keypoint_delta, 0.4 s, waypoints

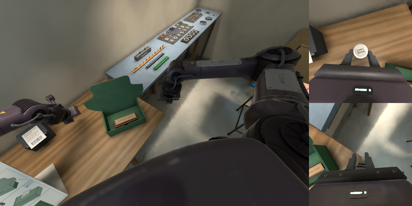R 73 568 411, -1 94 34, 100 0 4, 26. L -460 584 319, -27 85 46, 86 0 51, 45. Base. Camera 695, 0 82 57, 100 0 0

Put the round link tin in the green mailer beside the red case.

R500500500500500500500500500 L594492469504501497509502506 B500500500
